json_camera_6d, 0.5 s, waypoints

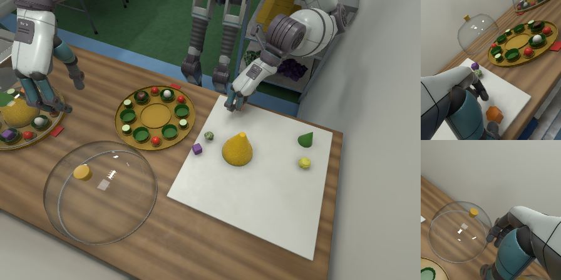R -327 -107 498, -3 50 87, -27 83 -49, 48, tips 21 24 153, 34 92 155, 9 92 154. L 105 -128 754, -3 49 87, 69 -62 38, 30, tips 24 -23 133, 24 -93 135, 8 -54 93. Base. Camera 624, 3 -50 -87
{"right": {"position": [-0.327, -0.107, 0.498], "rotation": [0.963, 0.245, -0.109, -0.266, 0.831, -0.489], "gripper": 0.048, "thumb": [0.021, 0.024, 0.153], "index": [0.034, 0.092, 0.155], "middle": [0.009, 0.092, 0.154]}, "left": {"position": [0.105, -0.128, 0.754], "rotation": [-0.720, -0.615, 0.321, 0.693, -0.615, 0.375], "gripper": 0.030, "thumb": [0.024, -0.023, 0.133], "index": [0.024, -0.093, 0.135], "middle": [0.008, -0.054, 0.093]}, "base": [0.000, 0.000, 0.000]}

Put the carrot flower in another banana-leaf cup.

{"right": {"position": [-0.326, -0.108, 0.498], "rotation": [0.961, 0.255, -0.109, -0.275, 0.831, -0.484], "gripper": 0.048, "thumb": [0.022, 0.024, 0.153], "index": [0.034, 0.092, 0.154], "middle": [0.009, 0.092, 0.155]}, "left": {"position": [0.106, -0.124, 0.761], "rotation": [-0.721, -0.614, 0.322, 0.693, -0.615, 0.377], "gripper": 0.023, "thumb": [0.024, -0.028, 0.133], "index": [0.025, -0.089, 0.135], "middle": [0.008, -0.054, 0.092]}, "base": [0.000, 0.001, 0.001]}
